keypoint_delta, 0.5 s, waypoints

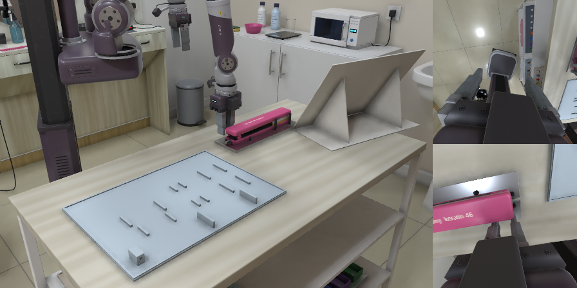R 29 529 1211, 0 100 0, -74 -1 -67, 26. L -135 336 1568, 7 100 -5, 41 -7 -91, 94. Base. Camera 572, 0 43 90, 100 0 0

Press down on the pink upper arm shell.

R484428517518501517482500485 L500500500 B500500500
